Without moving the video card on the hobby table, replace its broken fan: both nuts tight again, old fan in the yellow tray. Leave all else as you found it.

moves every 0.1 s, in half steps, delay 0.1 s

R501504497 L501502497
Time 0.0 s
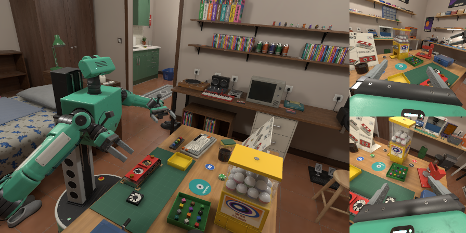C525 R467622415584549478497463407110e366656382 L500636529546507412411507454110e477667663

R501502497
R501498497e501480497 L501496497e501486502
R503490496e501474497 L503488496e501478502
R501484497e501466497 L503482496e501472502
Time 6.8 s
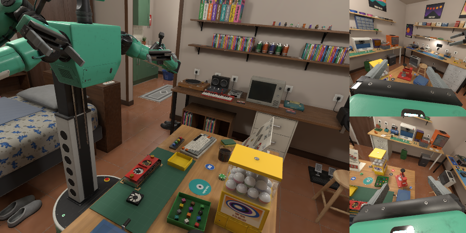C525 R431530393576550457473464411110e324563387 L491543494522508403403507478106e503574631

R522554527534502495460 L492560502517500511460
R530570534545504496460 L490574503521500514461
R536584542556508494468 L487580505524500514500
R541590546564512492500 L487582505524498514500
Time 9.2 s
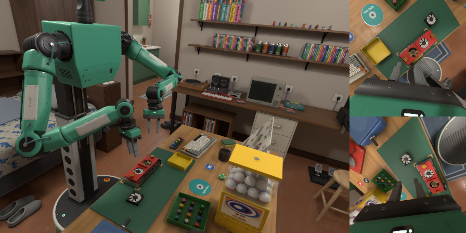C525 R467640441518598490438519576034e374622421 L482644497503597475402498479034e505589602

R475582555512498523500 L504564500528514501500
R480570547512496518500 L503556501524512503500
R484552534508498511500 L503544501520510503500
R490530519504500507500 L500530500513506502500
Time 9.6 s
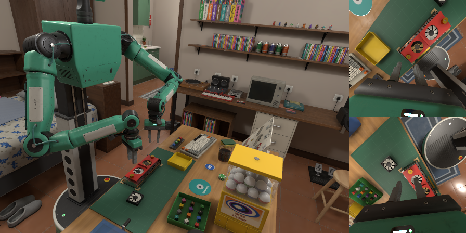C525 R463657452502600499435502576034e374626429 L484657496500600495401500489034e506591590

R496514509502500504500 L498516501506502499500
hold
L501500502500500500500
R498500501
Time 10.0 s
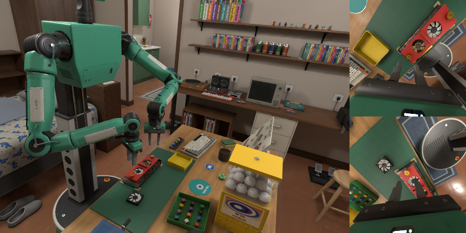C525 R462660454500600500436500576034e374627431 L484660496500600500400500491034e505592586

hold
L498502501
hold
hold
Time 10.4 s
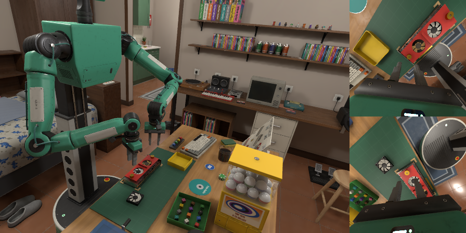C525 R462659454500600500436500576034e374627431 L484660496500600500400500491034e505591586

hold
hold
hold
R496502502 L496502502
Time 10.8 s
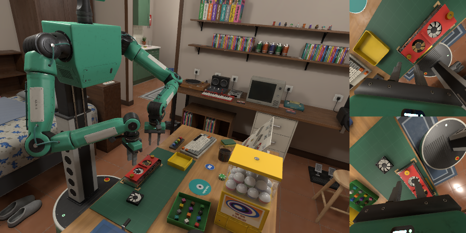C525 R462659454500600500436500576034e374627431 L484660496500600500400500491034e505591586

hold
hold
L498502501
hold
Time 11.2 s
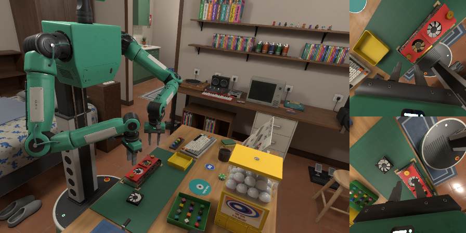C525 R462660454500600500436500576034e374627431 L484660497500600500400500491034e505592586

R498506501 L498506501
R500526500500506500500 L496526500500506500500
R499548498498512501500 L494548501499512498500
R499562498498516501500 L493564504499516498500
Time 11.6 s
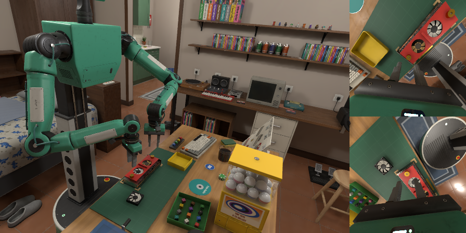C525 R462663453500600500438500578034e373628432 L483664496500600500400500494034e505592586

R500568500500518500500 L495570503500518500500
R500558500500514500500 L494560501500512500500
R498544501500508500500 L496546500499506498500
R498536501 L498538501
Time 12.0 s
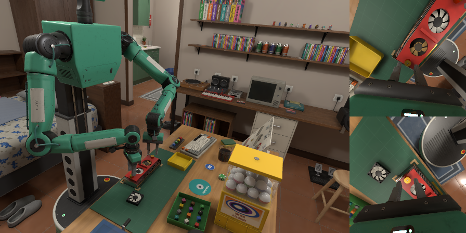C525 R462676453499600500447500585034e371630436 L482677497500600500400500504034e502597585

R498530501499500498500 L499532503
R498518501 L498518501500500500500
hold
hold
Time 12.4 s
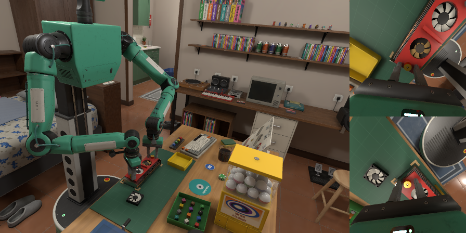C525 R462681453499600499447500585034e371630437 L482682497501600500400501505034e500599584

hold
hold
hold
hold
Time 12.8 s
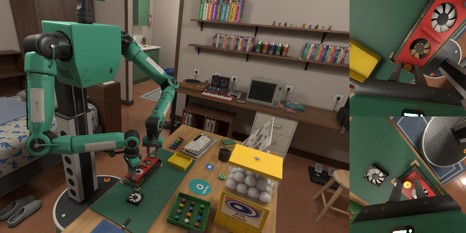C525 R462681453499600499447500585034e371630437 L482682497501600500400501505034e500599584

R500500500500500500466 L500500500500500500466
R500500500500492500500 L500500500500492500500
R501500502500452500500 L499500498500452500500
R501500502500410500500 L499500498500410500500
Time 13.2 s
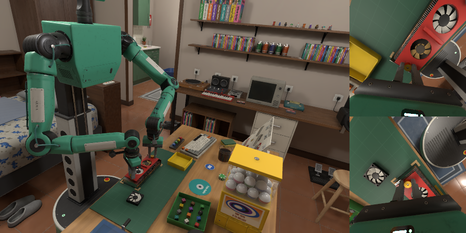C525 R462681453499600499441500581020e371630437 L482682497501600500400501498020e500599584

R499500503500390500500 L499500498498390501500
R499500503502384499500 L499500498497384499500
R499500503503386501500 L498500501499384498500e459542513
R499500503501388502500 L498500501499386498500
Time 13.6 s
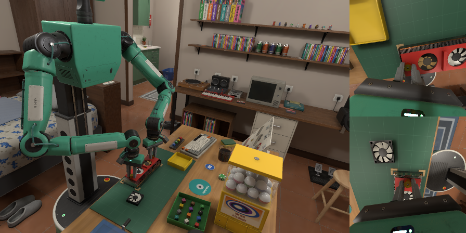C525 R462681453500600499401500513020e374623424 L482682496501600500433501426019e494606587

R498500501500384500500 L498500501497384499500
R498500501500386500500 L498500501497386499500
R498500501501386502500 L498500501498386501500
R498500501501388502500 L498500501498388501500
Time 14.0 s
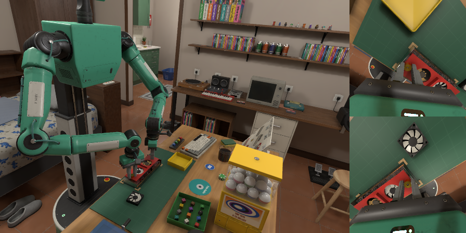C525 R463681453500600499426499433020e380615413 L482682496501600500513500401019e484615589

R498500501500386500500 L499500503497386499500
R498500501500386500500 L499500503497386499500
R498500501501386502500 L499502503498386501500
R498500501501386502500 L499502503500386500500
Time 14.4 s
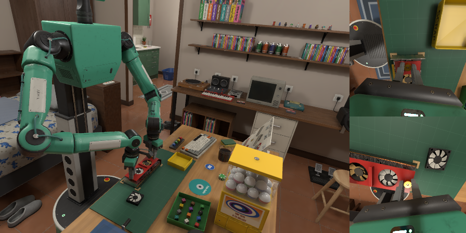C525 R463681453500600499504499400020e386607406 L482682496500600500584500446019e472624589

R497500499500386500500 L499502503499386498500
R497500499503386501500 L497502504499386498500e427534478
R497500499501388502500 L497502504499386498500
R497500499500388500500 L497502504500386500500
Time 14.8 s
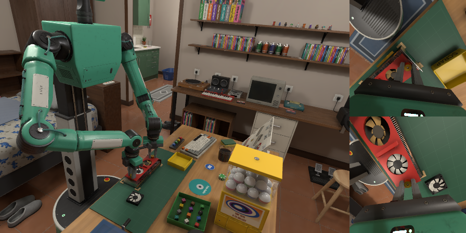C525 R463681453500600500578500438020e391599401 L482682496500600500596499529019e458631586

R497500499500386500500 L499502503498386501500
R497500499500386500500 L498502501497388499500
R497500499501386502500 L498502501499386498500
R497500499501386502500 L496502502498388501500
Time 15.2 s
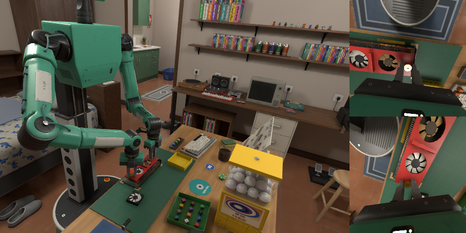C525 R463681453500600500598500519020e397592398 L483681496500600500540500591019e441636579

R497500499500384500500 L496502502497386499500
R497500499500386500500 L498502501497386499500e433496448
R497500499500386500500 L498502501497386499500e457494462
R498500501500388500500 L498502501497386499500e482496480
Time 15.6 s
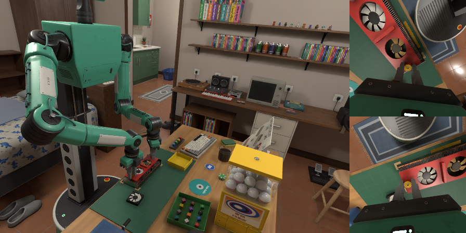C525 R462681453500600500549500587020e403585396 L482681496500600500456500590019e424636569

R500500500500388500500 L498502501497386499500e496498493
R500500500500386500500 L498502501497388499500e504500500
R500500500500386500500 L498502501497388499500e508502502
R500500500500394500500 L498502501497394499500e505502502
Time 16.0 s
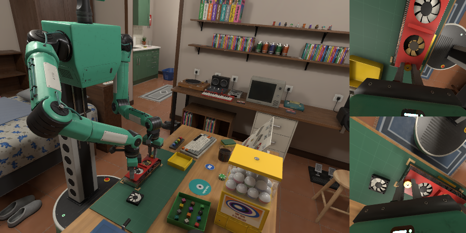C525 R462681453500600500466500594020e410578395 L482681496500600500403500525019e422636567

R498500501500434500500 L500502500499434498500e504500500
R498500501500476500500 L500502500499476498500
hold
hold
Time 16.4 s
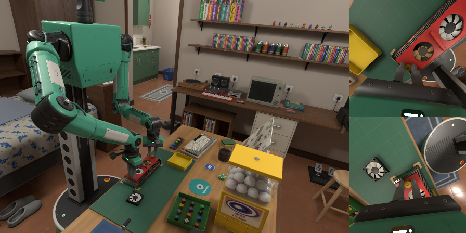C525 R462681453500600499431500573020e414574396 L482681496500600500401500484019e422636567

R498500501500500500510 L500502500499502498510
hold
hold
R501500502500502500500
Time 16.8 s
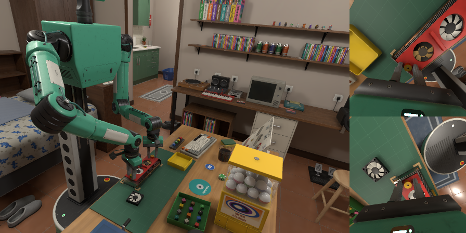C525 R462681453500600499431500573030e413574396 L482682496500600500401500485029e422636567

R501500502500510500500 L499500503500508500500
R500500504500548500500 L499500503500548500500
R500502504498590501500 L500500500500592500500e564504542
R499502503498610501500 L501502502502610499500
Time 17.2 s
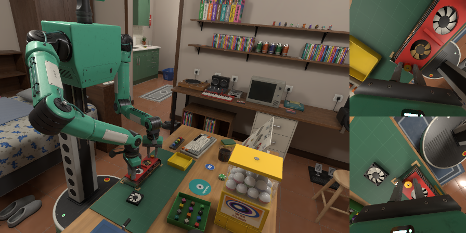C525 R462681453499600500452500588030e412575395 L482681496501600500401501510029e424636569

R499502503497614499500 L500502504503614501500e583494548
R499500503499614498500 L499502503501614502500
R499500503499614498500 L498502501501612502500
R498502501499612498500 L498500501501612502500e582480533
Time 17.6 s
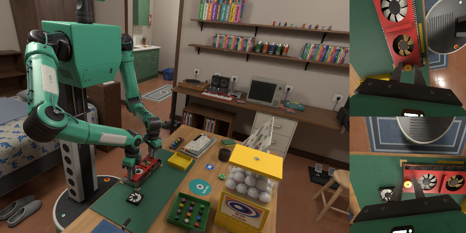C525 R462681453499600500535501594030e406582396 L482682496501600500443500582029e441636580

R498502501500612500500 L499500503501614502500
R501502502500614500500 L501502502501614502500
R501502502497614499500 L498502501501612502500
R498502501497614499500 L498500501501612502500
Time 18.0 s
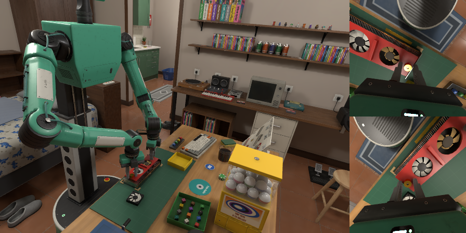C525 R463681453499600500594501534030e399589397 L482682496501600501525499597029e458631586

R499500503499614498500 L499500503501614502500
R499500503499614498500 L501500502500614500500e573460508
R498502501498614501500 L500500500500614500500
R499502503500612500500 L500500500501612502500
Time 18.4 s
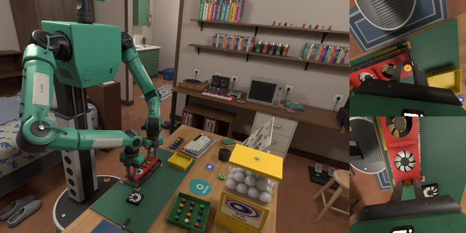C525 R462681453499600500587500451030e393597399 L482681496501600500590499544029e472624589

R499502503499614498500 L498502501501614502500
R499500503497614499500 L498500501501614502500
R499500503497614499500 L499500503500614500500
R498502501497614499500e479526520 L499500503500614500500
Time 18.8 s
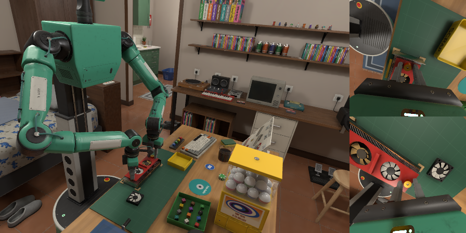C525 R463680453499600500519500402030e387604404 L482681496501600500591500459029e484615589

R498502501498612501500 L498502501502612499500
R500502500500612500500 L500500500502612499500
R501502502499614498500 L498500501501614502500
R498502501497614499500 L498500501501614502500
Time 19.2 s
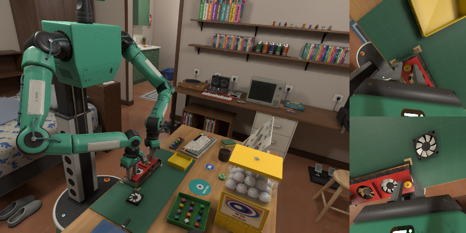C525 R462681453499600500438500422030e382611409 L483681496501600500529500404029e493607586

R499502503497614499500 L498500501500614500500
R499502503497614499500 L500500500500614500500
R498500501498614501500 L498502501500614500500
R498500501498614501500 L498502501500614500500
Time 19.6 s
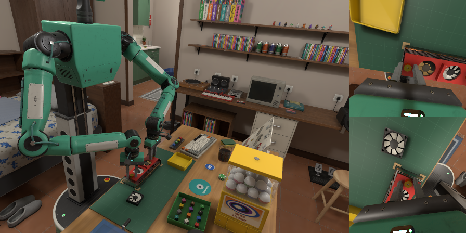C525 R462681453499600499400499497030e377619418 L482681496501600500446500416029e500598583

R500502500497614499500 L498500501502614499500e531452474
R499502503499614498500 L500500500502614499500
R498502501499606498500 L500500500500606500500
R498502501498566501500 L498500501501566502500
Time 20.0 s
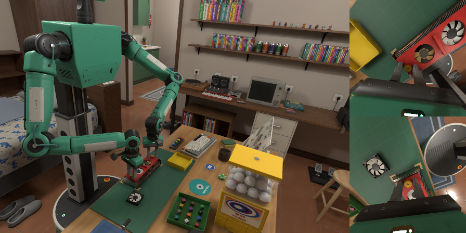C525 R462681453500600500432500574030e372627431 L483682496501600500401501486029e506589578

R499502503498522501500
R500500500
hold
hold
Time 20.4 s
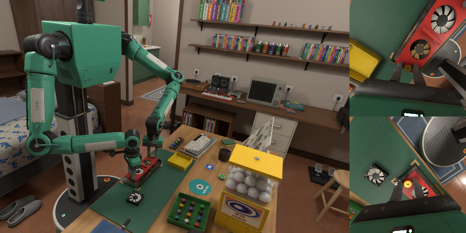C525 R462681453499600499448500585030e371630436 L482681496500600500400500505029e508586576

hold
R498502501500500500470 L499502503500500500470
hold
hold
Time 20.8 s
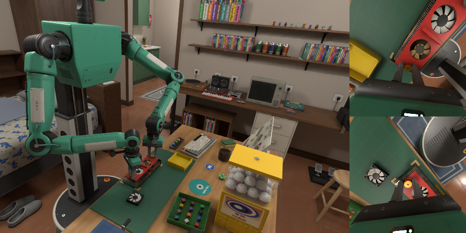C525 R462681453499600499447500585020e371630436 L482681496500600500400500505020e508586576

hold
R498502501500474500500 L499502503499474498500
R498502501500428500500 L499502503499428498500
R498502501500396500500 L499502503500396500500
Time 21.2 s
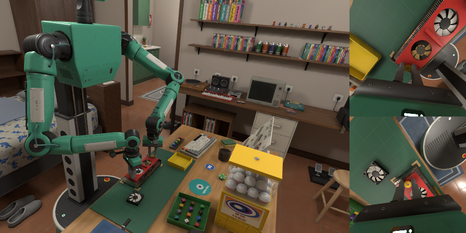C525 R462681453499600499435500576019e371629435 L482681496500600500401500490019e507587577

R498502501500388500500 L499502503500388500500
R498502501502386499500 L499502503500386500500
R498502501503386501500 L498502501497388499500
R498502501500386500500 L498502501497386499500
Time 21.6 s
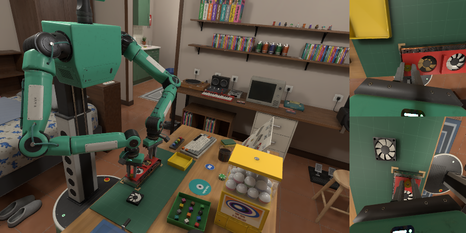C525 R462681453500600500400500502019e375622421 L482681496501600500442501419019e503595581

R498502501500384500500 L498502501498386501500
R498502501500384500500 L498502501498386501500
R498502501500384500500 L498502501498386501500
R498502501500386500500 L498502501498388501500
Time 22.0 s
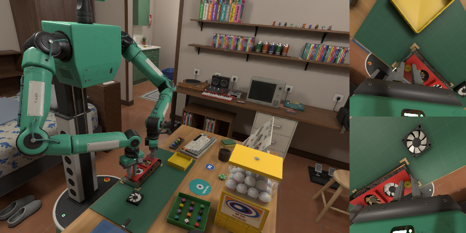C525 R462681453500600499434499425019e381613411 L482681496501600501524500403019e496604586

R498502501501386502500 L498502501498386501500
R498502501501384502500 L498502501497384499500
R498502501500384500500 L498502501497386499500
R498502501502384499500 L498502501497386499500e459532504
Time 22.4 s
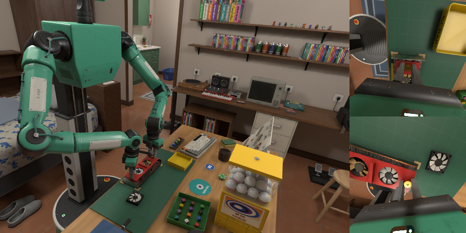C525 R463681453500600499514499401019e386606405 L482681497501600501590500455019e487613588

R498502501503386501500 L498502501497386499500
R498502501501386502500 L498502501497386499500
R498502501500386500500 L498502501497386499500
R498504501500386500500 L500502500500386500500
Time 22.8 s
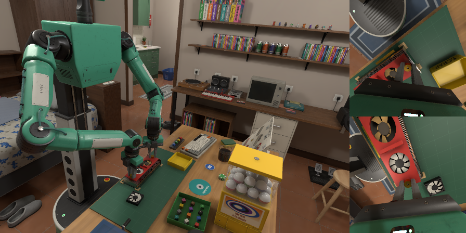C525 R463681453500600499584500446019e392598400 L482681497500600500592500539019e476621589

R497504499501384502500 L500502500500384500500
R497504499501384502500 L500502500497386499500
R497504499501386502500 L499502503497388499500e440528485
R497504499501386502500 L499502503497386499500
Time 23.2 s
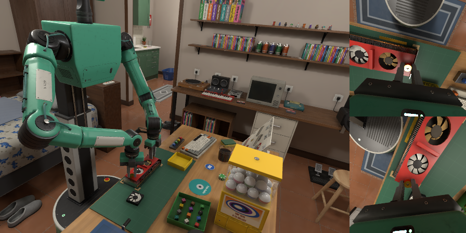C525 R463681453500600500596500529019e398591397 L482681496500600500530500595019e463629587

R497504499500386500500 L499502503498386501500
R497504499500384500500 L499502503498386501500
R497504499500384500500 L499502503499386498500e429518466
R497504499500384500500 L499502503499384498500
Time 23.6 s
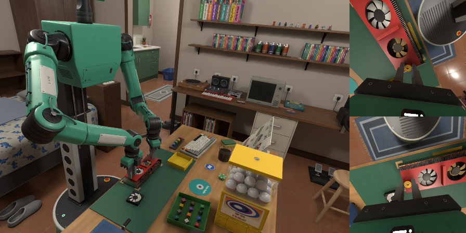C525 R463681453500600500539500592019e404584396 L482681496500600500447500585019e447634582

R497504499500386500500 L499502503497386499500
R497504499500388500500 L499502503497388499500e429504454
R497504499500386500500 L498502505497388499500
R497504499500412500500 L498504505500412500500
